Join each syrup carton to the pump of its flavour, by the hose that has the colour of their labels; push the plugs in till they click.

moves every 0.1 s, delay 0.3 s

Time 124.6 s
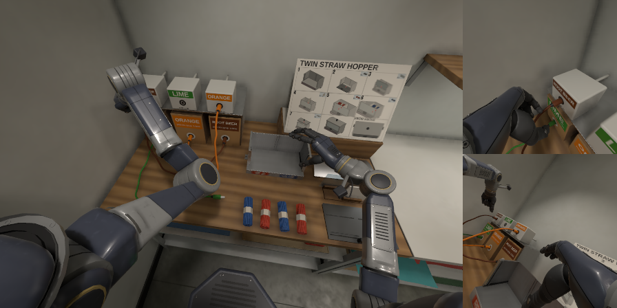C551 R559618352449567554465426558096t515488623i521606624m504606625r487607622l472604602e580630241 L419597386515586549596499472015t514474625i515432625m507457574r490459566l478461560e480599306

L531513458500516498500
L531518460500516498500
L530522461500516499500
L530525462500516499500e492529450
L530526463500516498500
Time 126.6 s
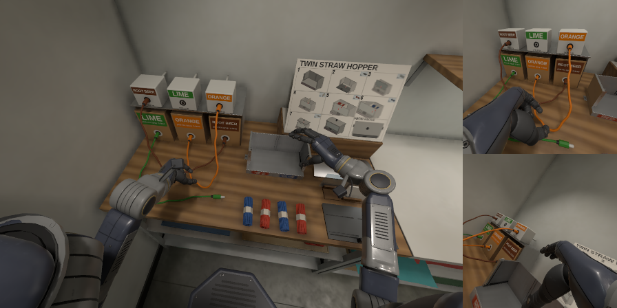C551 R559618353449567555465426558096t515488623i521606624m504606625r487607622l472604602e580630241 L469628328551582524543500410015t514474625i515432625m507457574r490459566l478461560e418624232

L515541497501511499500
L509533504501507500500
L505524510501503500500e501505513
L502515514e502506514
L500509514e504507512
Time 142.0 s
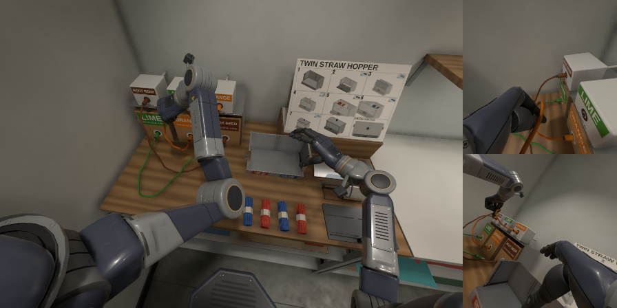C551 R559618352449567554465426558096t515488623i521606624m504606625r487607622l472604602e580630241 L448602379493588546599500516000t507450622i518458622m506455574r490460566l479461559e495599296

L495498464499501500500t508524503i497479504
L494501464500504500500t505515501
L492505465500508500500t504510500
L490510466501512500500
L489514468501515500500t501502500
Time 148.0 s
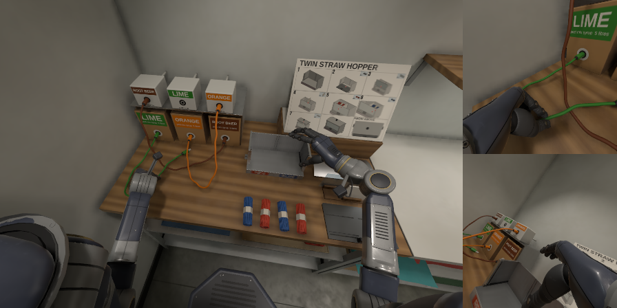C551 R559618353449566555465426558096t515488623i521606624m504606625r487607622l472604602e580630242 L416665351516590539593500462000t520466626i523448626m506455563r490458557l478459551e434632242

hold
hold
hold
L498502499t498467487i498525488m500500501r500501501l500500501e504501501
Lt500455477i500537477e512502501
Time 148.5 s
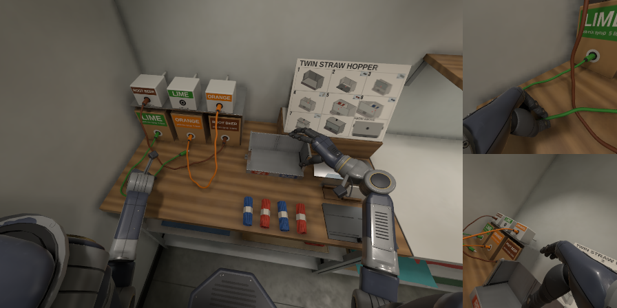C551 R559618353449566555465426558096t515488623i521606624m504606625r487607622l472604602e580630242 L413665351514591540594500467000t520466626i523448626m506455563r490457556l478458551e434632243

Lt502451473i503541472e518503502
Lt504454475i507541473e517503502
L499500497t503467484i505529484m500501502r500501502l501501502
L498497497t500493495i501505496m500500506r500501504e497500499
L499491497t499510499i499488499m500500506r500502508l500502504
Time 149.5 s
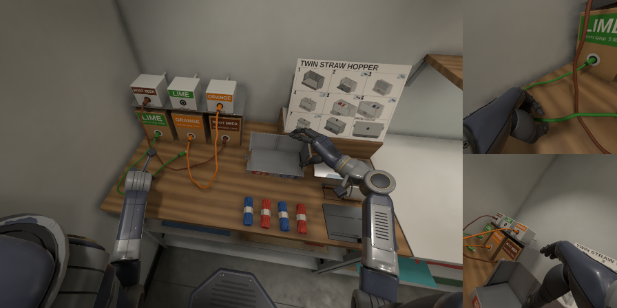C551 R559618353449567554465426558096t515488623i521606624m504606625r487607622l472604602e581630241 L413660350514591540594500467012t515472624i516435625m506456571r490460565l479461557e439633244

L534486486500501500500e492498491
L537488486500502500500t500499500m500501501e484496493
L532489492501504499500
L525489501501508499500
L517488510502513498500
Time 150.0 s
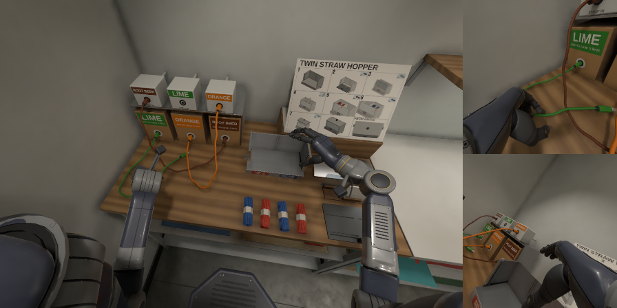C551 R559618353449567555465426558096t515488623i521606624m504606625r487607622l472604602e580630241 L426651345514591540594500466015t515474624i515432625m506456573r490460566l479461560e440633241

L509488517502515498500
L504489518502515498500
L503492517502514498500
L502492521503512499500
L501492528503511499500
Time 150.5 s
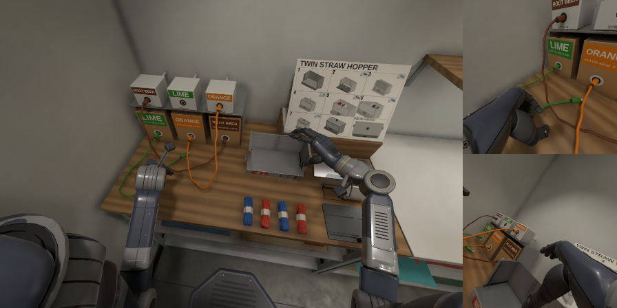C551 R559618353449567555465426558096t515488623i521606624m504606625r487607622l472604602e581630241 L437645349524589538586499448014t515474624i515432625m506457574r490460566l479461560e445634243

L501495535502509499500
L502498540502505500500
L504500540
L505502536501501500500
L504502528
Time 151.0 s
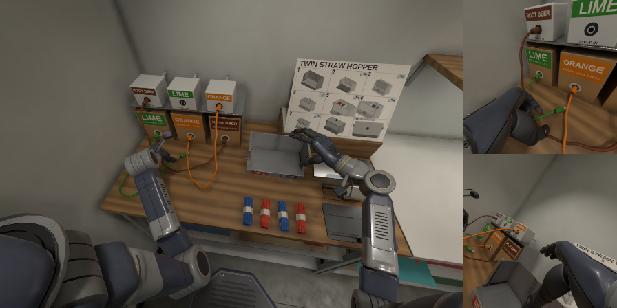C551 R559618353449567555465426558096t515488623i521606624m504606625r487607622l472604602e580630241 L438641364534587536573499432014t515474624i515432625m506457574r490460566l479461560e474629263

L502502518
L501502509
hold
L500500499
hold
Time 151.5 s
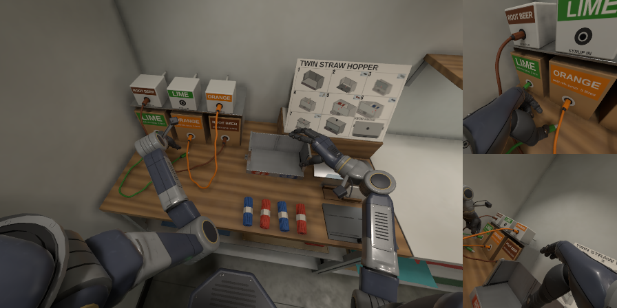C551 R559618352449567555465426558096t515488623i521606624m504606625r487607622l472604602e580630241 L440642380535586536572500431014t515474624i515432625m506457574r490460566l479461560e479622279

hold
L500506500499499501500e504499500
L501513500499498501500e503499499
L502520502499497501500
L502526502498497502500
L502529502498497502500
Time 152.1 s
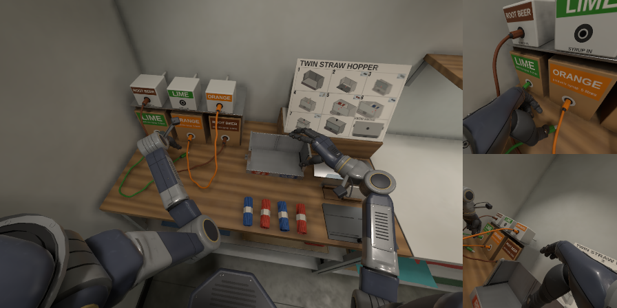C551 R559618353449567555465426558096t515488623i521606624m504606625r487607622l472604602e580630241 L440644381534587536573500432014t515474624i515432625m506457574r490460566l479461560e480622279

L501527501498497502500
L501521500
L500516500
L499513499
L499510499
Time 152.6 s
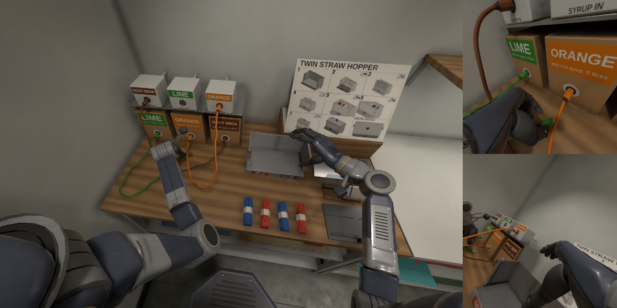C551 R559618353449567555465426558096t515488623i521606624m504606625r487607622l472604602e580630241 L441658382529589535577500436014t515474624i515432625m506457574r490460566l479461560e480623277

L500505499
L500503499t500497500i500503500
Lt500496500i500504500
Lt500496500
L499500499t500496500i501504500
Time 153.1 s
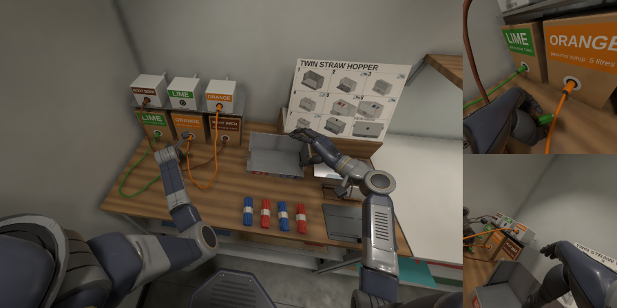C551 R559618352449567555465426558096t515488623i521606624m504606625r487607622l472604602e580630241 L441664382529589535577500436014t515474624i515432625m506457574r490460566l479461560e479624276

Lt500497500i501504500
Lt499497500i500504500
L500499499t500501500i500502500
Lt501486495i502513495m500500499r500500499l500500499
Lt503471488i505527488m500500497r500500497l500500497
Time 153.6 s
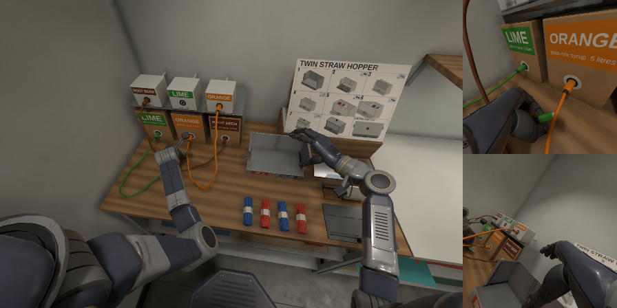C551 R559618353449567555465426558096t515488623i521606624m504606625r487607622l472604602e580630241 L441665382529589535577500436006t515469624i516438625m506457574r490460566l479461560e478624276

Lt505461480i507536480l501500497
Li507535480m500500497r500500497
Li507535480m500500497r500500497l501499497
L498497499m500500497
L497495499m500500497r500500497l500500498
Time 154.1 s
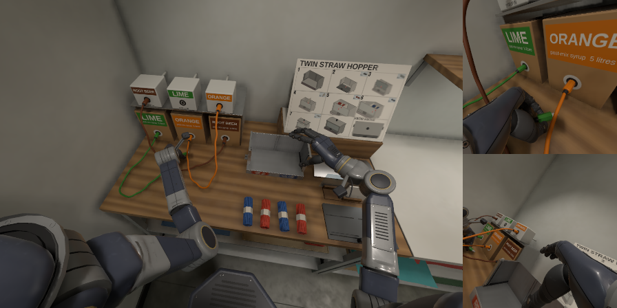C551 R559618353449567555465426558096t515488623i521606624m504606625r487607622l472604602e580630241 L441665382529589535577500436002t515466623i516440625m507457571r490460563l479461557e478624276

L495491498m500500497r500500497l500500498
L493486497
L491480497500499500500m500500497r500499498l500499498
L490476496500498500500
L492473496500497500500
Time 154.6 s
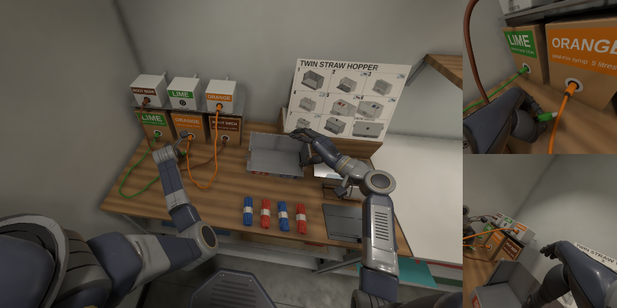C551 R559618352449567555465426558096t515488623i521606624m504606625r487607622l472604602e580630241 L439662382529589535577500436002t515465623i516440625m507457567r490460559l479460554e478624276

L494470496500496500500m500499498r499499499l500499499e509492509
L498468496501493499500e513490509
L501468496501491499500
L504467496500491500500m500499499r500499499
L505466496500490500500
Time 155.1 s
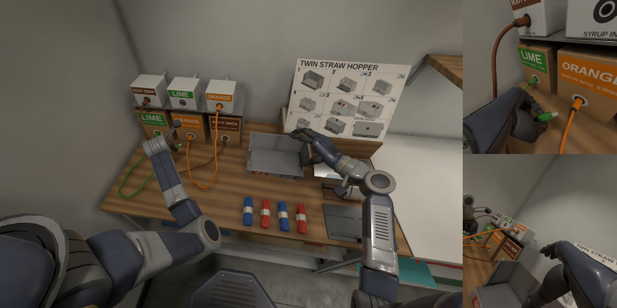C551 R559618353449567555465426558096t515488623i521606624m504606625r487607622l472604602e580630241 L435647380527589537580500441002t515465623i516440625m507456564r490459557l478459552e480622279

L505466496500489500500
L506467497500489500500
L507468499501490500500
L508469501501490499500
L509470504500490500500
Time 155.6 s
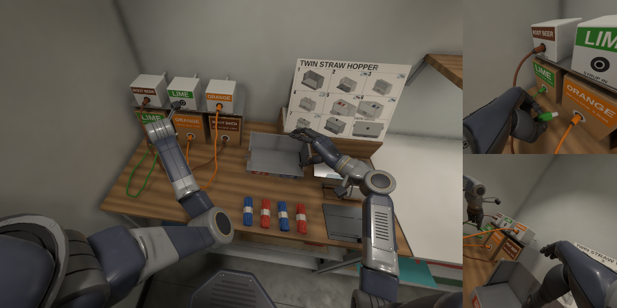C551 R559618353449567555465426558096t515488623i521606624m504606625r487607622l472604602e580630241 L437629379520588542590500457003t515465623i516440625m507455562r490458556l478458551e488615283

L511472508500490500500
L512476512501490500500
L512479514501491500500
L511483515500493500500e506480514
L509487514500494499500
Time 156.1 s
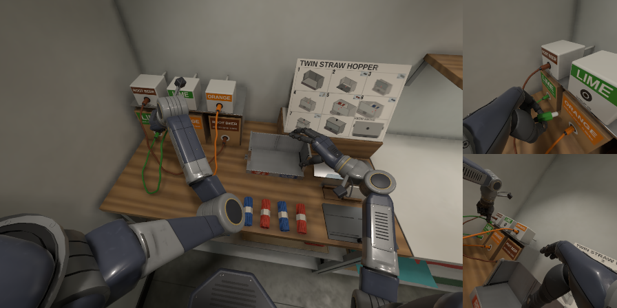C551 R559618353449567555465426558096t515488623i521606624m504606625r487607622l472604602e580630241 L442613382512588546597500475003t515465623i516440625m507455562r490458556l478458551e495606288

L506491511500496500500
L503495508500498500500t507464481r500499499
L501498505
L500499503
hold
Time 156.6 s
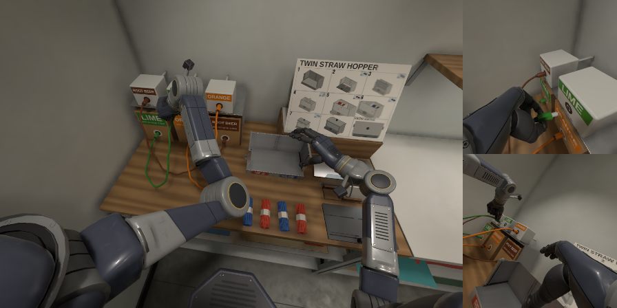C551 R559618352449567555465426558096t515488623i521606624m504606625r487607622l472604602e580630241 L447606389506588548599500487003t515465623i516440625m507455562r490458556l478458551e497597295

hold
hold
hold
hold
hold
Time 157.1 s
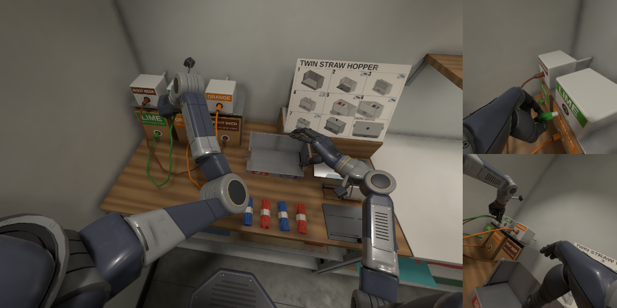C551 R559618352449566555465426558096t515488623i521606624m504606625r487607622l472604602e580630241 L448606391506588548599500487003t516465623i516440625m507455562r490457556l478458551e497596296

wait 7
L499499503
L500499507
L499499508
L499499507
L500499506
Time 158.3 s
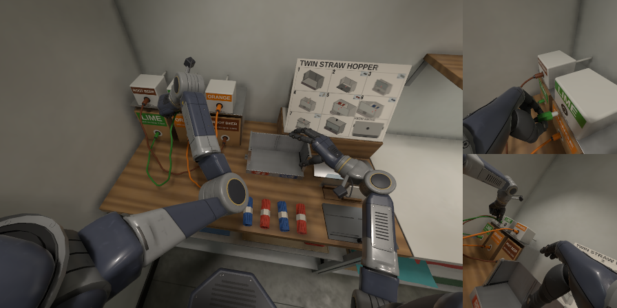C551 R559618352449566555465426558096t515488623i521606624m504606625r487607622l472604602e580630241 L448606392506588548599500487003t516465623i516440625m507455562r490457556l478458551e496596297

L500499504
L500499503
L500499503
L500499504
L500499503
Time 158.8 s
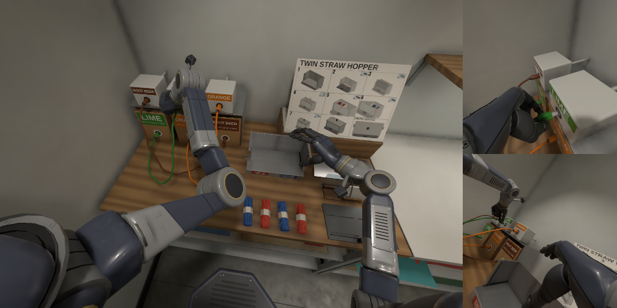C551 R559618352449567555465426558096t515488623i521606624m504606625r487607622l472604602e580630241 L448606396506588548599500487003t516465623i516440625m507455562r490457556l478458551e495594299

L499500502
L499500501
hold
hold
L501500501
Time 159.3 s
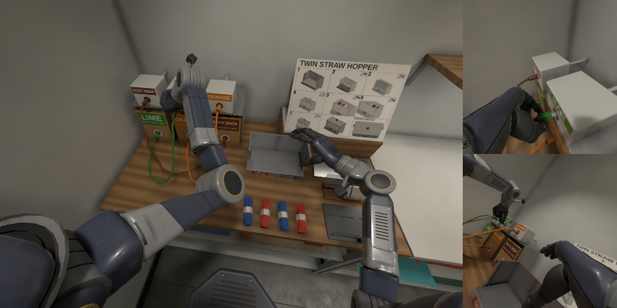C551 R559618353449566555465426558096t515488623i521606624m504606625r487607622l472604602e580630241 L448606398506588548599500487003t515465623i516440625m507455562r490457556l478458551e494593301

L502501501
L503501502
L504500504
L504499505
L504499506
L505499507
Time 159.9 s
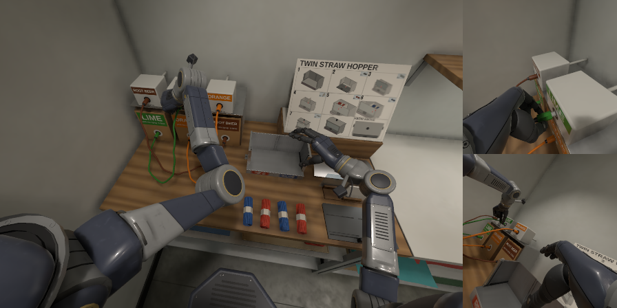C551 R559618353449566555465426558096t515488623i521606624m504606625r487607622l472604602e580630241 L449606398506588548599500487003t515465623i516440625m507455562r490457556l478458551e494593301

L505498508
L506498509
L507498510
Lt507464481
L506498508
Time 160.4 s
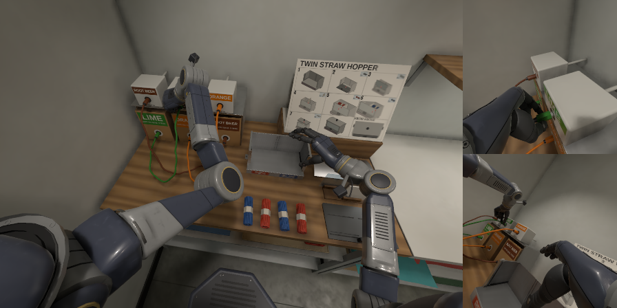C551 R559617353449566555465426558096t515488623i521606624m504606625r487607622l472604602e581630242 L449606400506588547599500488003t514465623i516440625m507455562r490457556l478458551e494592303

hold
hold
Li508538479
L504498503
L502499498
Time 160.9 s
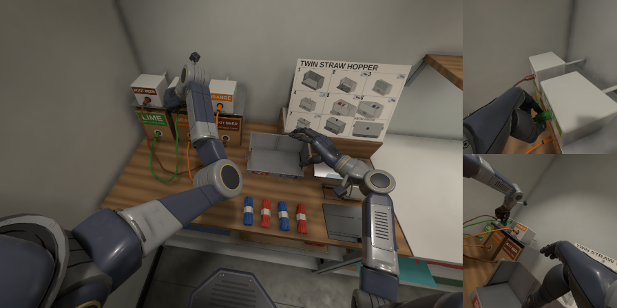C551 R559618353449567555465426558096t515488623i521606624m504606625r487607622l472604602e581630242 L450606402506588547599500488002t512464623i515438625m507455562r490457556l478458551e493591304

L501499495
L501499495
hold
hold
L501498498t502478491i504525490
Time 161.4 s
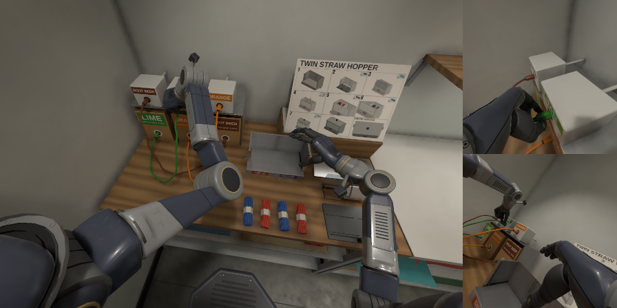C551 R559618353449567554465426558096t515488623i521606624m504606625r487607622l472604602e581630241 L449606400506588548599500488002t514464623i515438625m507455562r490457556l478458551e494592302

Lt500496499i501504499
L502498499t500501500i499499500
Lt499502500i496498500
Lt500503499i499498499
Lt500507500i499497499m500501502r500501501l500501501
